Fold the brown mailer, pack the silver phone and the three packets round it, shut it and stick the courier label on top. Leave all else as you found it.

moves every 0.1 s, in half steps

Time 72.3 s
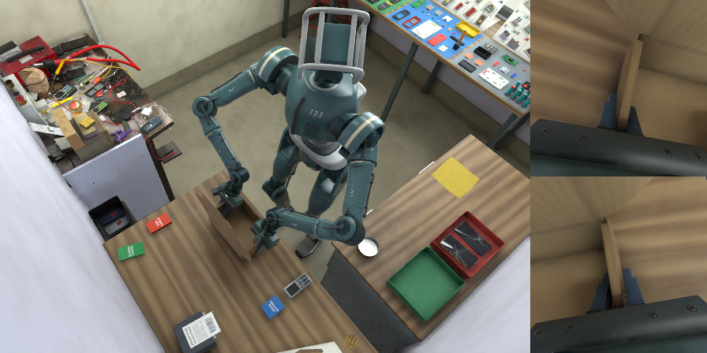C558 R460869435463587469435499576019e446786509 L496867392464589472437499578009e570780375

hold
R492536502
hold
R492534502497502507494
R494526501e505510495 L500506500500500502500
R496518499497500505485 L502500500500500500500
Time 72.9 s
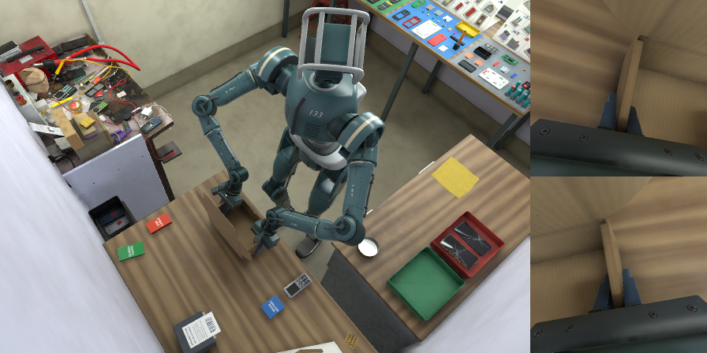C558 R460869435463588469436500577014e446786509 L496867392464589472437499578009e570780375

R498508498497498503500
R501500496497496503500 L495500497
R501498496 L484500475
R500498492 L473500449502500500500
R492500473496494501500 L469500431
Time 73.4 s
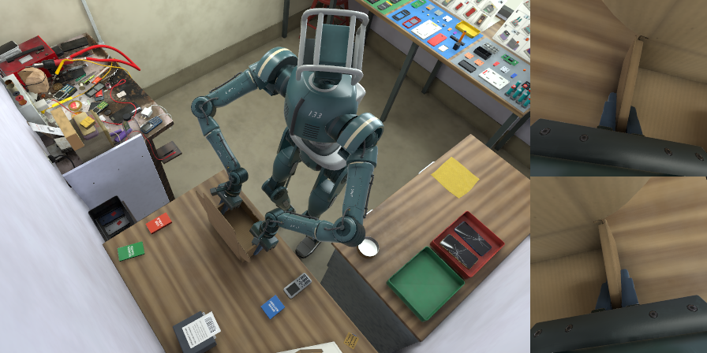C558 R459868434462588470438500578009e446786507 L494867390463589472439499579009e571779374

R482500453 L468502419
R476498446e508492478 L468502417e482488502
R476498444e509492476 L470502416e478488503
R475498442e511496475 L472502416e477494505
R475498442e513498477 L472502416e475498507
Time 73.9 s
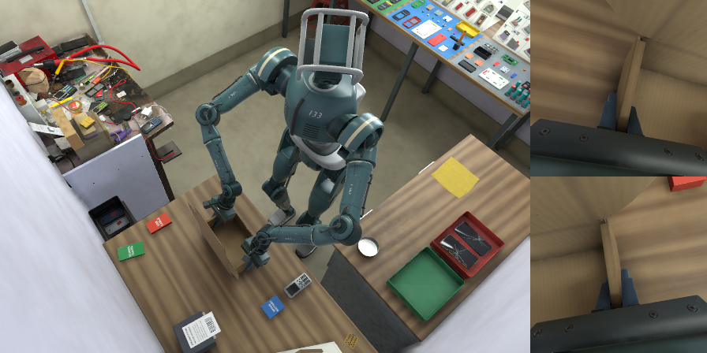C558 R452869419461588472440498580009e451785497 L485867373462589474441498581009e567777375

R475496442e515500476 L470502416e471500510
R475496440e517502474 L473502420498488498515e472502512
R475496440e521502473 L484502442498488498500
R475496442492486500514 L496498472500490498512
R484496463 L499466494
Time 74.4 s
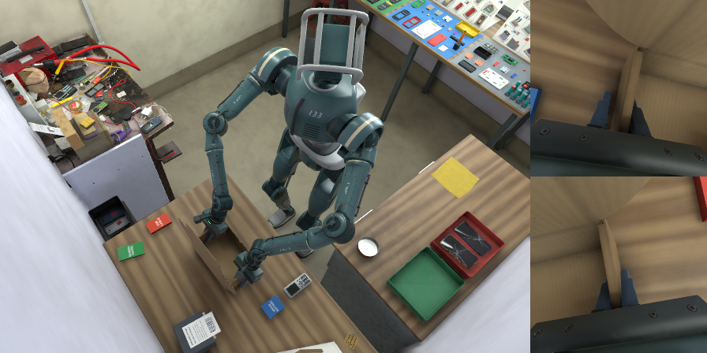C558 R445868403463588469436500577011e459786487 L480867359464589473438499578025e562776376

R495492485496498501514 L498428498
R497460497 L498406498
R498424500 L505412503500502498512e521448485
R500408502 L529442522503508493500e530454486
R499414506502500498508e471448516 L556476543507516486514
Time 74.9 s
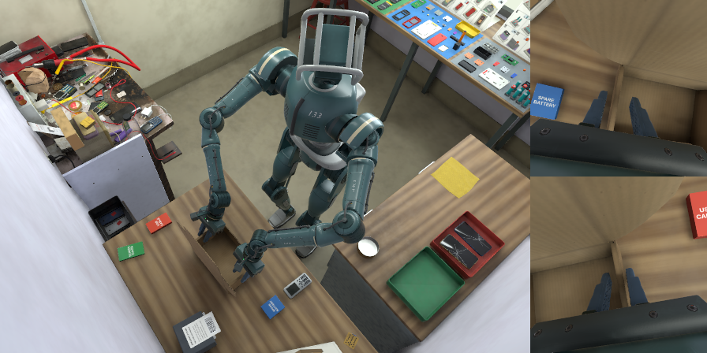C558 R444855401463587467435501576025e455779488 L482847361465590474439500579037e569765372

R488448539503504495500e464460534 L570492552509520484500
R477480574505508493507e456476561 L569492555509520484513
R471500594506510491500e455488575 L569496557509520484500
R469500596506512489507e459488578 L569492557509522484514
R469500596506512491500e465486577 L571494556509522484500
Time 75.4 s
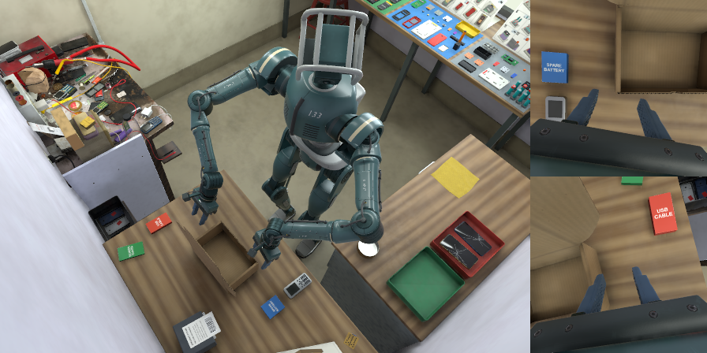C558 R439847417466590472440502580044e443772504 L499844374474595485453501588064e581759370

R471498594506512491507 L571492556509520484514
R471498596506512489500 L571494556509520484500
R469498596506510491507 L564494552509520484500
R471498594506510491500 L540496532506512489500
R471498592506512491507
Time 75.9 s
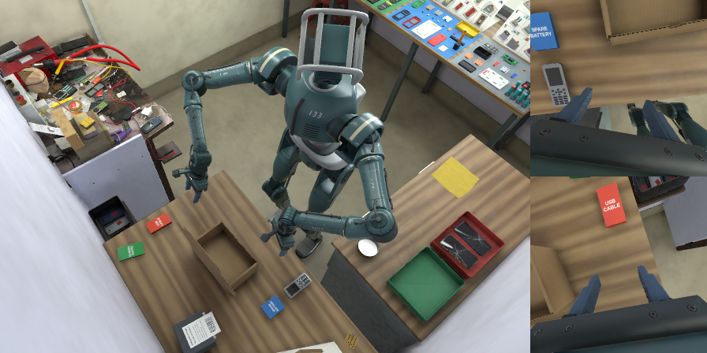C558 R430846446472594481449502586061e437769526 L517842389486599496471500596082e590757370

R471500594506512491500e495484575
R471500594506510491507 L500502500
R471496594506510489500
R471498594506512489507
R471498594506512491500 L500500500
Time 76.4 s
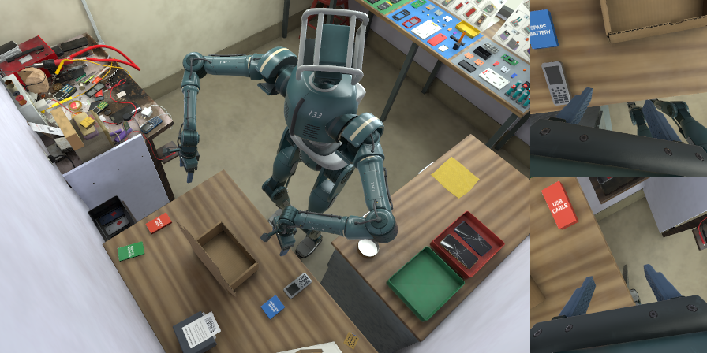C558 R423845469479597488458502591079e438766548 L518842389487599496471500596082e590757370

R471498594506510491507
R471496592506510491500e517484562
R473498585506510491500
R483498555
R494500520502504498500
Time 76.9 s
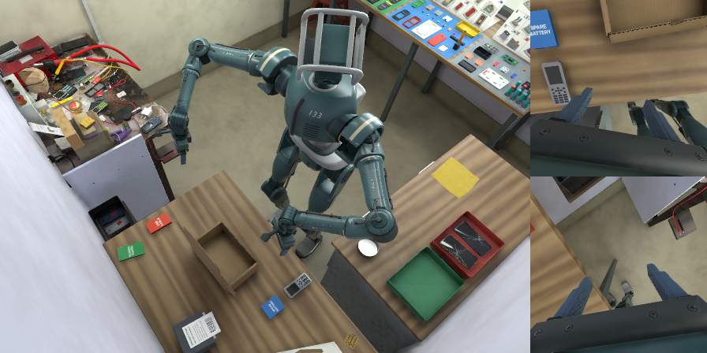C558 R415844494487599495467501594089e442763564 L518842389487599496471500596082e590757370

hold
hold
hold
B500500501
B505499509
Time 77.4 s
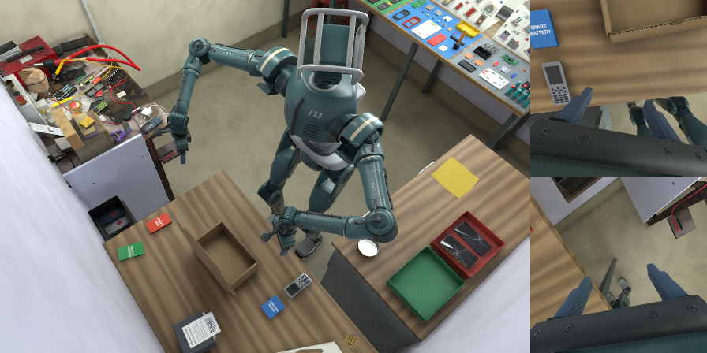C558 R415844494487599495468500595089e442763564 L518842389487599496471500596082e590757370

B514499524
B523499541
B531499555
B536499563
B538499566
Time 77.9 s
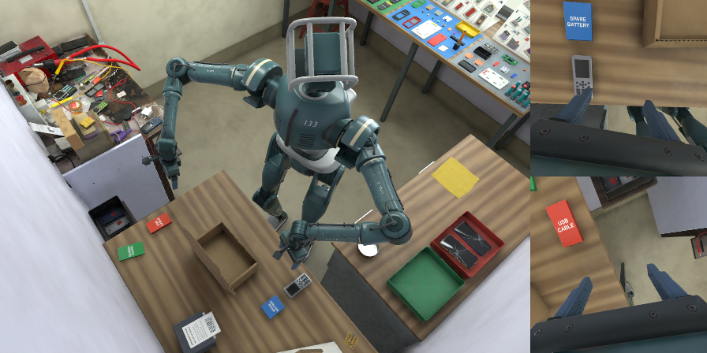C558 R408844462488599493453501588089e423763535 L526842375488599494456500590082e601757368

B536499564
B532499557
B525499546
B517499531
B507499514
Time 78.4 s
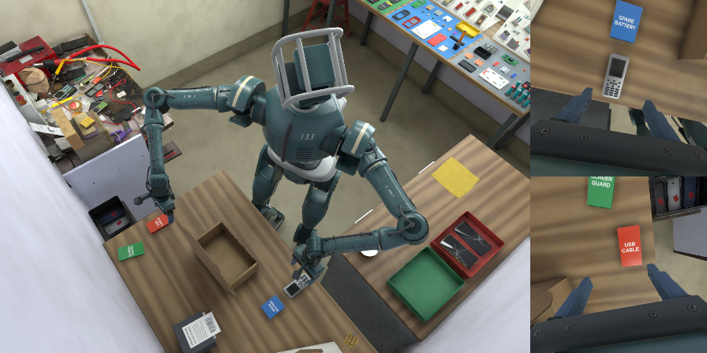C558 R406845422490599491437500578089e407763497 L539843360489599492439499579082e613757368

hold
R500502498 B497501494
B493502485
B492502486
hold
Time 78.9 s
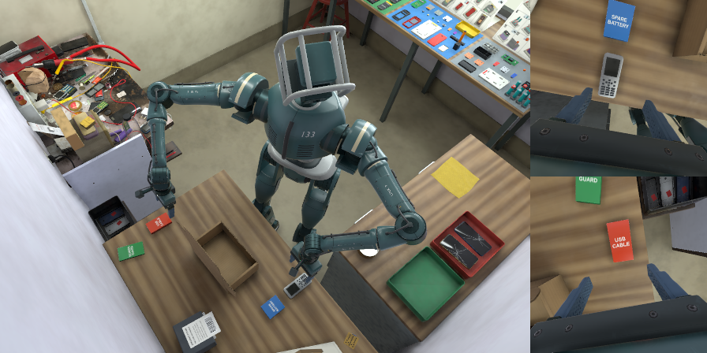C558 R406844429489599491439501580089e409763503 L537842363489599492442500581082e611757367

hold
hold
hold
hold
hold
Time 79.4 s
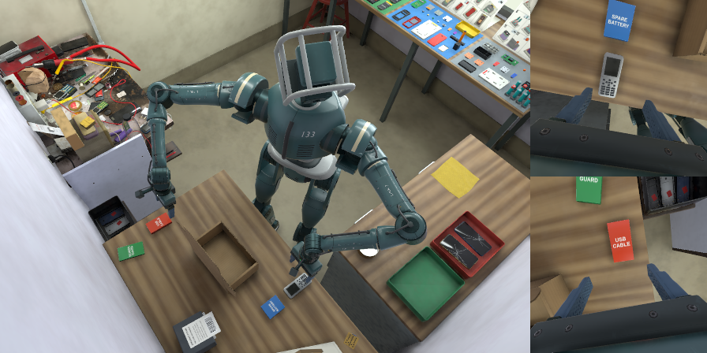C558 R406844429489599491439500579089e409763503 L537842363489599492442500581082e612757367

hold
hold
L500500500
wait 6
B498500497
B496500493
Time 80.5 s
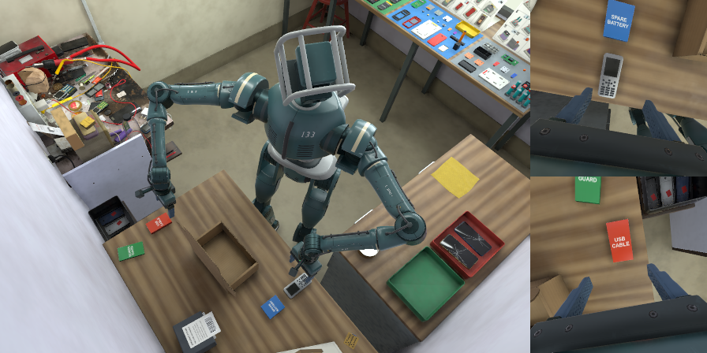C558 R406845430489599491440500580089e409763504 L536843363489599493442500582082e611757367

B495501491
B496501493
R492500491498502502500 L505506493500498500500 B501500502
R466504464496510509500 L515522476500494500500
R440508437493518514500 L522534467500490500500
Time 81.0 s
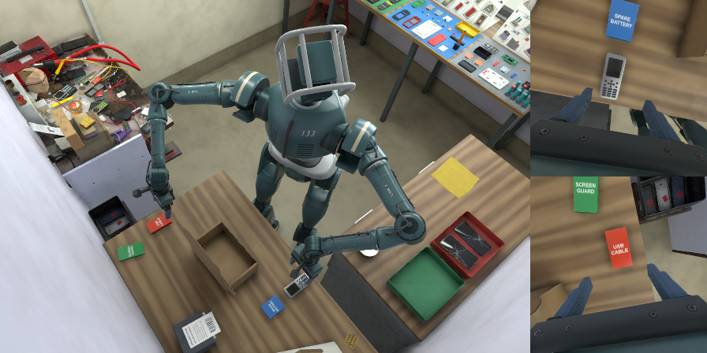C558 R401845426484598490444500583089e410764503 L538846360489599492440500580082e612758368

R432508429491522516500 L514522479
R432504431492522518500
R432506431492522518500e508508431 L500498500
R435510426490522519500e513510426
R440514421490520521500e521520416
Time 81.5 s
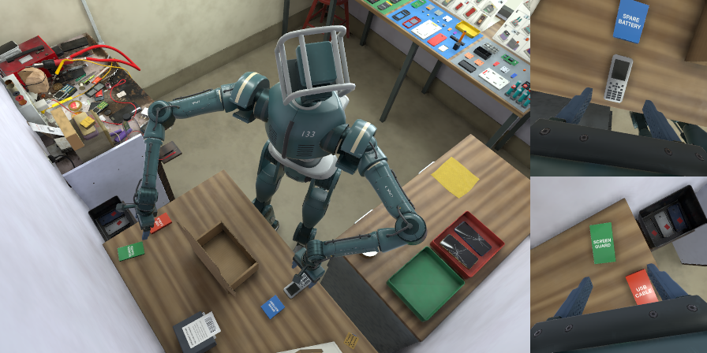C558 R383848406466593487463499593089e412767484 L539847359489599492439500579082e613760368

R454518430492518518500e525524423
R475512460e516514458 L500502500
hold
hold
hold
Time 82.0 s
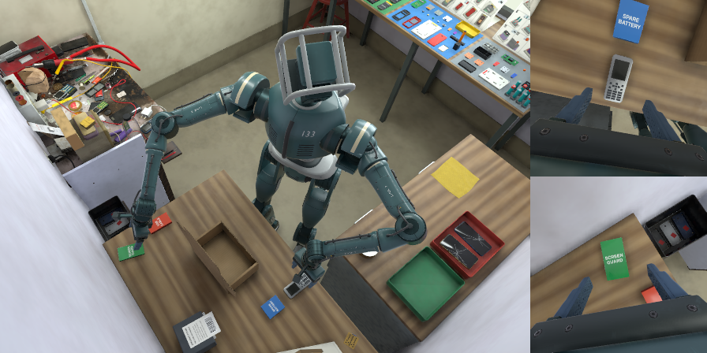C558 R378850399460591487468500595089e415770474 L539847359489599492439500579082e613760368

R496530493500502500495 L497532495500500500495
R493558485 L492564491500502500500
R492570483500502500494 L491576488500502500494e467526491
R488566484 L491572488498502500494
R483564487498500500494 L492570491498502500494
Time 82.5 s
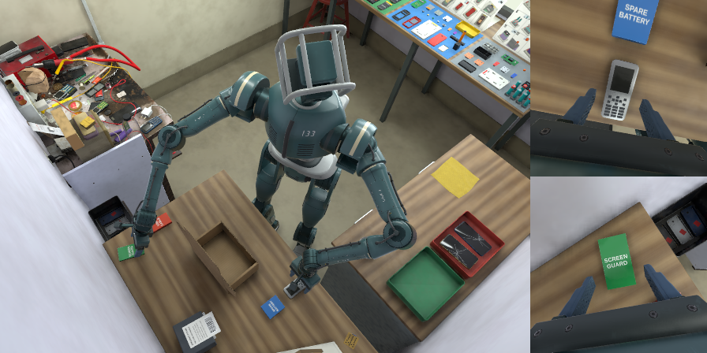C558 R376863396460591488470500595079e421779466 L538862356489599492440500580071e606766366

R479560490 L493564495500502500494
R484536493 L495538497500500500495
hold
hold
R500500500500500502494 L500500500500500500494
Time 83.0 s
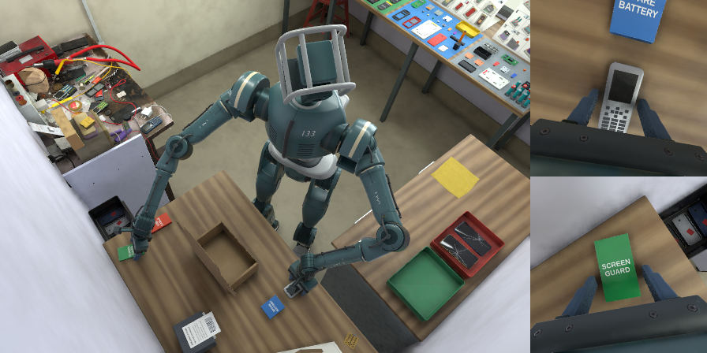C558 R374871395460591487470500595069e427786460 L537871356489599492440500580059e602771366

hold
R500500500500500500494 L500500500500500500494
hold
R500500500500500500494 L500500500500500500494
hold
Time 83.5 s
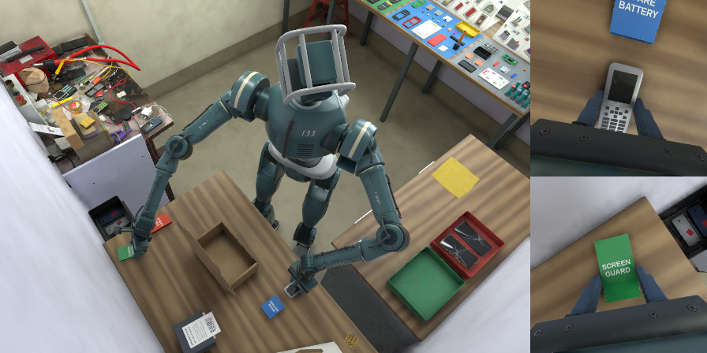C558 R373871395460591487470500595056e427786460 L537871356489599492440500580048e602771366

R500500500500500500494 L500500500500500500494
hold
L500500500500500500494
hold
R500500500500500500494
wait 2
R511474504 L505472503
R524448509 L507442505
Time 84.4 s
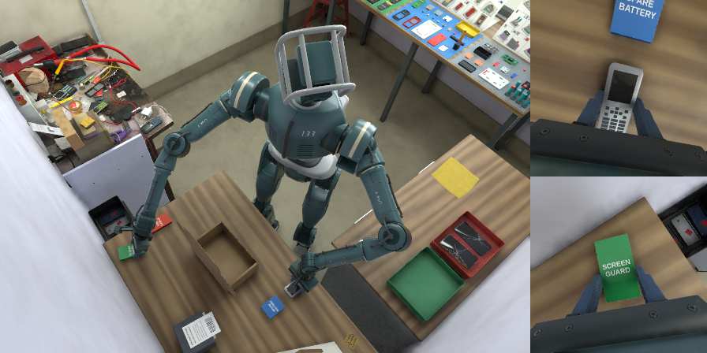C558 R375868395459590487469500595054e425784462 L537867356489599491440500580047e603770366

R527434513 L507428505
R528438515e467452538 L499434506e519464502
R528446527502496500500 L461446508e480472492
R528454543502494500500 L421458513500498500500e435482483
R525458552502492498500 L399462515500496500500
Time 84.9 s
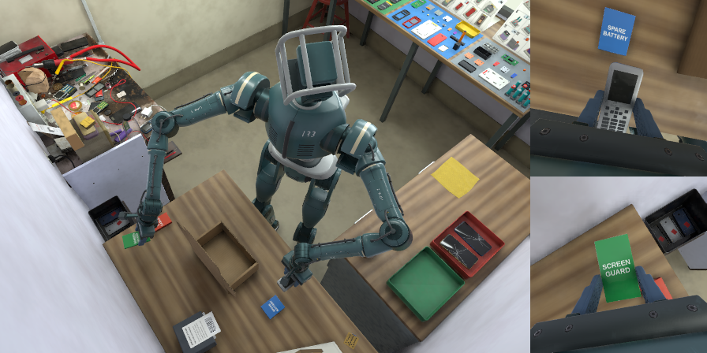C558 R382854401459590486467500594054e415772476 L529853358489599491440500580047e601762365

R527460551500492498500 L397462516500496500500
R537468549500492500500 L397468518
R547482547502492500500e489478553 L398478522500498500500
R551494546502492500500 L400488529500496500500
R555500546500492500500 L399494536e401506513
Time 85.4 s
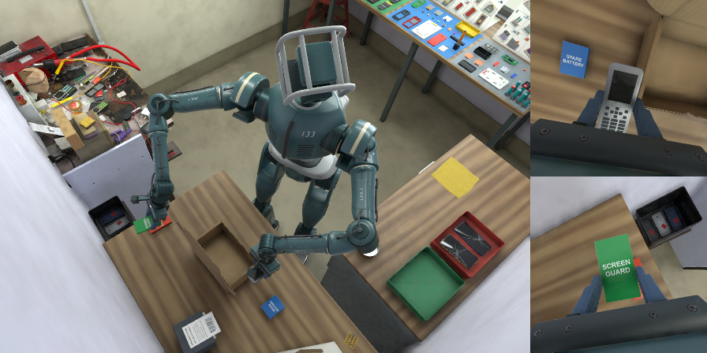C558 R394846416461590482459500591054e410766492 L499845365490599491437500577047e576762363

R557502547500492500500 L398500538500496502500e402508521
R555502546502492500500 L398500538e406514528
R556502543502492498500 L400500538498498502500e403514535
R557504545500492498500 L407508534498498500500
R557500539500492500500 L441536521500498500500
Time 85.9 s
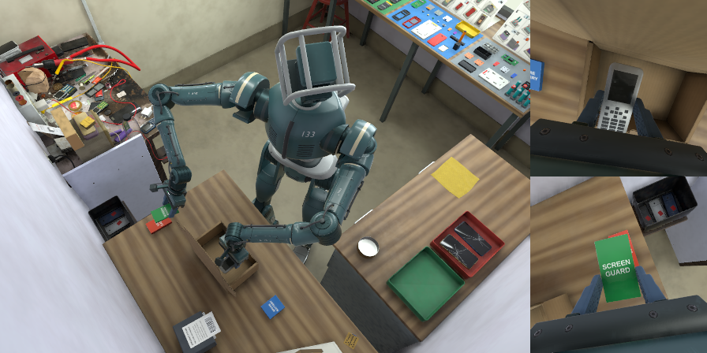C558 R410847428463591479452501588054e410766504 L472847374490599491435500576047e550766372

R561500528500492500500 L479568508
R568502512502492500500 L502586498
R569500496502492500500 L503586497e490548519
R563500478500492500500 L502572500e488538519
R558502465500492500500 L500554500498500500515
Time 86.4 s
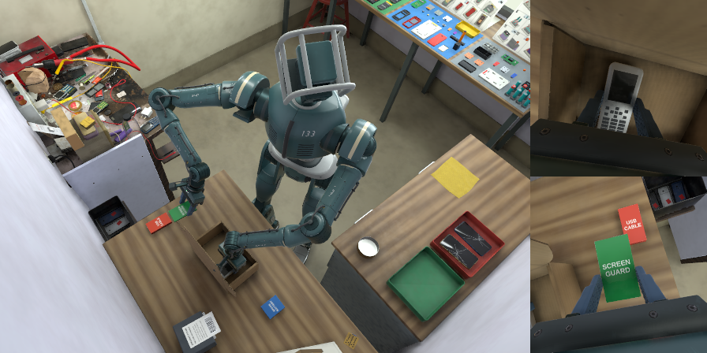C558 R427847428465591477446500584054e410767501 L472868374490599491435500576047e544778377

R554500454500492500500 L502528500
R550500446500492500500
R548500445500492500500e511506428 L502500500
R546500445500492500500e514502430 L500494500
R546498445500492500500 L500456500
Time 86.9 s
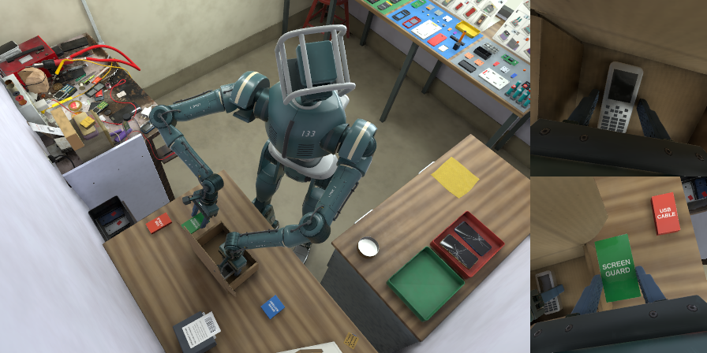C558 R440847415466591475440500580054e413770482 L472869374490599491435500576062e544780378

R548498445500490500500 L502414502
R547496443500490500500 L502396502
R543494444500492500500 L506402499e518438478
R538498449 L517434484e526454480
R533500452 L532472469e537478480
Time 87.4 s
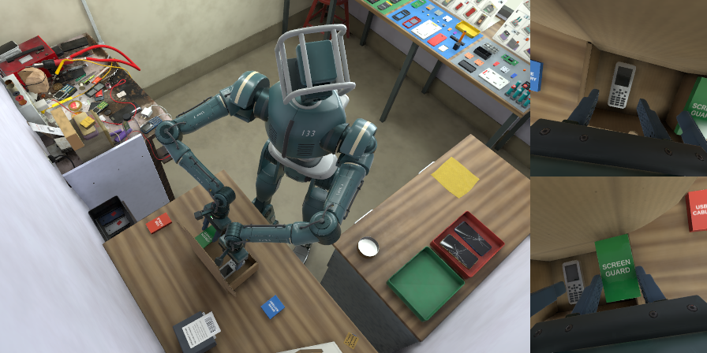C558 R453846399468591473435500576054e419772465 L475846372489599490435500576062e550766372

R531502453 L539490461e539490480
R528508457e526508458 L540492459502500500508e541492481
R517536474e523518473 L553496450502502500500e554492476
R506566491e518534488 L570502442500504500512e567494478
R500584498e516544497 L579508438500504500500e573498478
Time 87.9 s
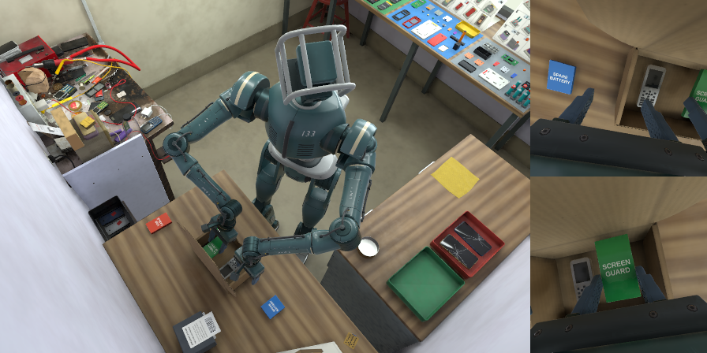C558 R457856391468591473435500576054e426777456 L490845359489599491436500577077e564764366

R498582500e518542496 L578508436500504500508e572498483
R500570500e516536497 L577506437500504500500e569498489
R500554500498500500515e514528499 L577506437500504500507e567498490
R500528500 L577506439500504500500
R500508500 L573506441500504498500
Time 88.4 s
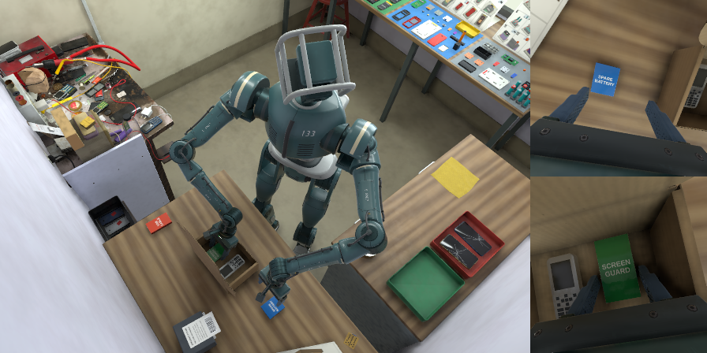C558 R457870391468591472435500576068e430786456 L511847342489599492439500579092e583763363

L545504464
R500492502 L516502488
R500456502 L500500500500500500500
R500418502
R503400503e477446505
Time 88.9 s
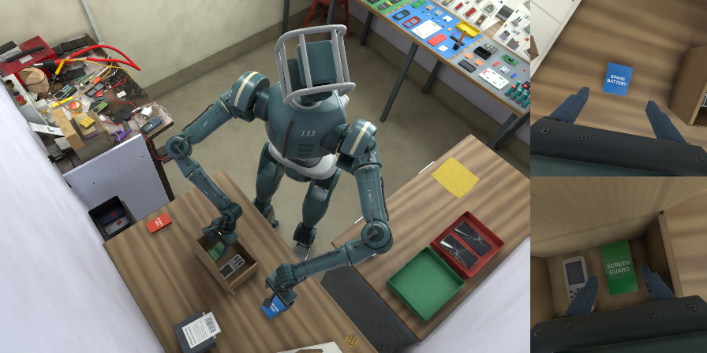C558 R458858392468590472435500576069e428781457 L515847339489599492440500580092e588764363

R502406508e478444505
R488438521e476460520
R473472536502500500500e473482536
R466488544e471492547
R465492546502500500503e472488549
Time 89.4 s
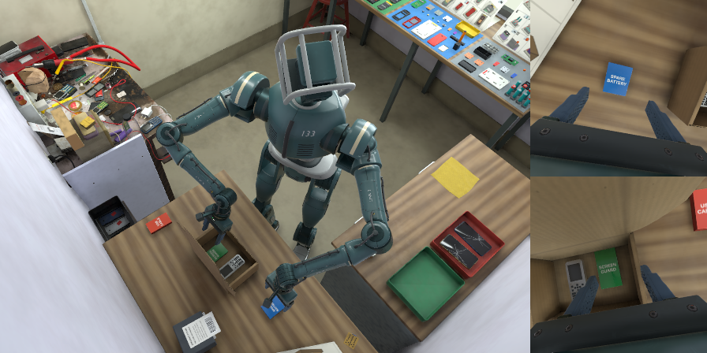C558 R452846400468591472435500576069e420772464 L515847339489599492440500580092e587764363

R455500559503502495500e467486566
R442506572506504491506e465488585
R433506580508506490500e467484595
R433502580508506490503
R435500577508506490500
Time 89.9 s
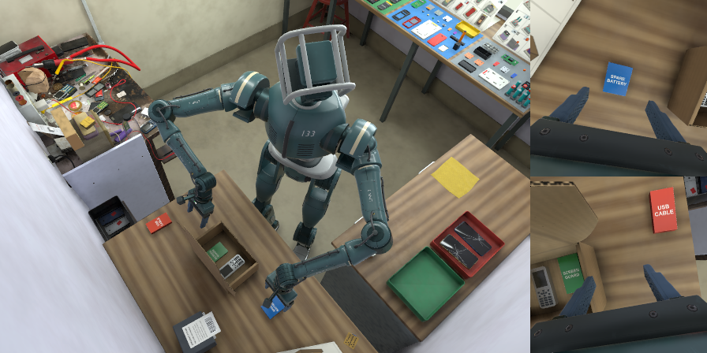C558 R436847420475594479438501578078e411768487 L515847339489599492440500580092e587764363

R432500574508506490503
R419500554508506488500
R411500531508506488500
R406502508508504490500e500488518
R404504490508504490505e499490494
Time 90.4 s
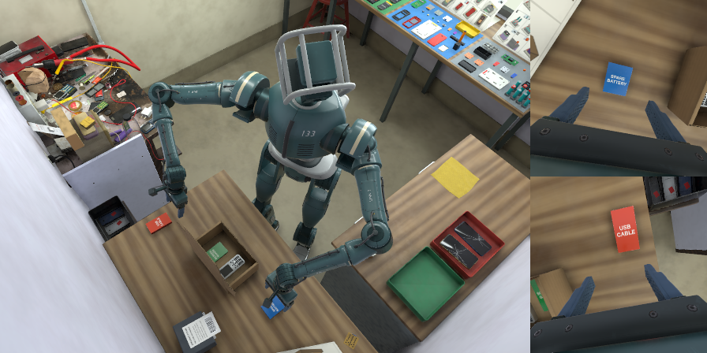C558 R415847429483598487441501581081e410765504 L515847339489599492440500580092e587764363

R405506477508506490500e499498467
R411508474506506491500e499500457
R445506483e500506469
R482500494502500500500
R500498500
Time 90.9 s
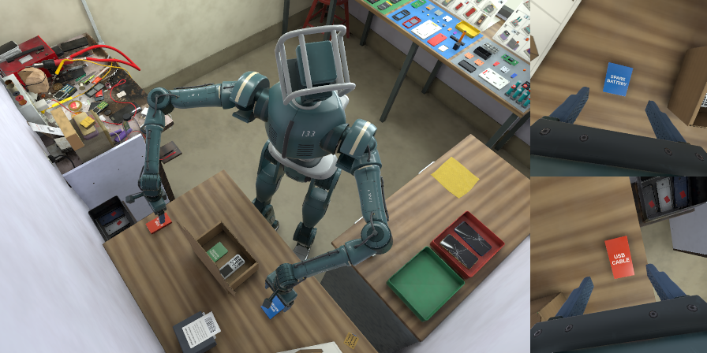C558 R397848425489599492444500583086e410765498 L515847339489599492440500580092e587764363

hold
R500506500500500500495 L500506498500500500495
R496532499 L497532495
R492560500500500500494 L492560491500502500494
R492574500 L490574490500502500496e468536505
